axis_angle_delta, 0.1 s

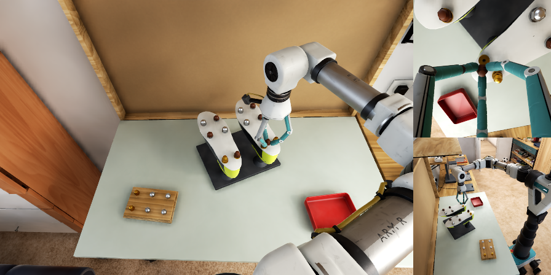R 479 -453 200, 0 0 -100, 51 -86 0, 14, tips 0 -13 199, 11 7 199, -11 7 200. Camera 39 -208 852, 61 -6 -79, -19 -98 -7

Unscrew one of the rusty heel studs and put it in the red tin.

position: -4.0 -3.2 0.7; rotation: 0.00 0.00 -1.00 20.5; gripper: 0.1; thumb: 0.0 0.5 -0.2; index: -0.6 -0.3 -0.2; middle: 0.7 -0.5 -0.2
